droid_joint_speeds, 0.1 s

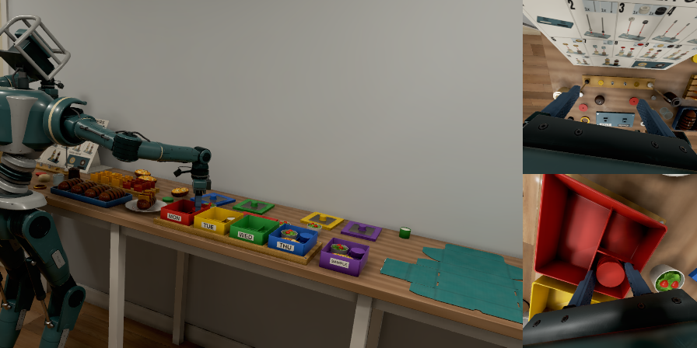R joints 114 106 -120 85 -96 82 35, 266 -647 49, 1 0 -100, 81 58 1, 52. L joints 104 59 -83 75 -88 110 7, 498 421 279, 1 0 -100, -18 -98 0, 102. Torso joints 451. Base. Camera -1137 -1496 585, 90 38 -23, 41 -91 10

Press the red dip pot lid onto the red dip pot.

[-0.03, -0.05, -0.03, 0.01, -0.04, -0.02, 0.07, 0.43, 0.00, 0.00, 0.00, -0.01, 0.00, 0.00, -0.01, 0.07, 0.001, 0.000, 0.000, 0.00]
